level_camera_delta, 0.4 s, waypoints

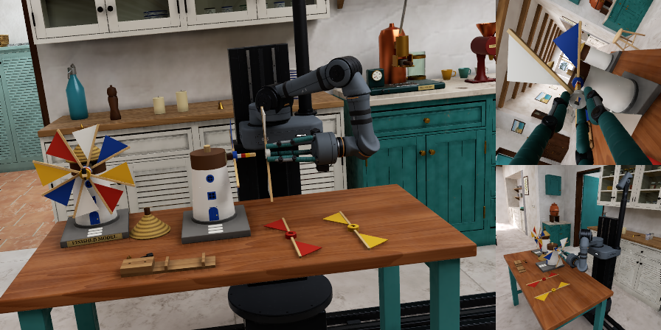R 37 378 1640, -100 -2 -9, -9 39 92, 30. Base. Camera 583, -2 24 97, 100 9 0

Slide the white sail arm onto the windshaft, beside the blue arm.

R462499496500499500494
